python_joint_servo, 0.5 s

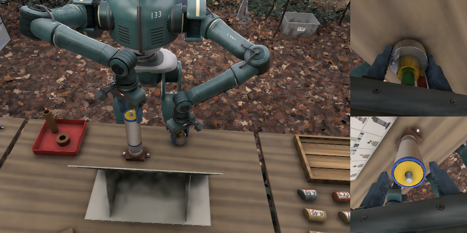R joints 112 13 -106 87 -67 80 107, 457 -5 1000, -1 1 -100, -61 -79 0, 67. L joints 87 42 -116 114 -103 66 -67, 377 170 782, -1 1 -100, 62 -78 -2, 53. Torso joints 366. Base. Camera 1058 124 1633, -69 2 -73, -1 100 4
right.servo_j([1.954, 0.225, -1.858, 1.522, -1.170, 1.399, 1.869])
right.gripper.move(0.067)
left.servo_j([1.523, 0.736, -2.030, 1.982, -1.804, 1.153, -1.169])
left.gripper.move(0.053)
torso.move(0.366)
base.move(0.000, 0.000, 0.000)

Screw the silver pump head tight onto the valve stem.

right.servo_j([1.962, 0.226, -1.852, 1.519, -1.163, 1.408, 1.866])
left.servo_j([1.678, 0.808, -1.878, 2.088, -1.609, 1.346, -0.369])
left.gripper.move(0.044)
torso.move(0.368)
